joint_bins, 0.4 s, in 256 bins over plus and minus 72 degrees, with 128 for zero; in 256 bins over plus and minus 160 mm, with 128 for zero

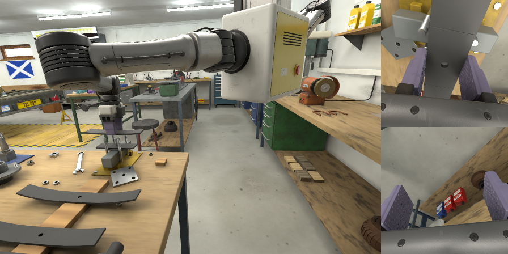R joints 20 125 -22 138 114 -68 31, 274 -416 336, 0 0 -100, 0 -100 0, 94. L joints 78 80 -93 118 80 -80 78, 396 431 151, -2 3 -100, 63 -78 -4, 45. Torso joints 441. Base. Camera -347 710 383, 70 -65 -30, -69 -72 -4

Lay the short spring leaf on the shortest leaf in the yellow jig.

128 128 128 128 128 128 128 255 127 128 128 128 127 129 128 95 128 128 128 128
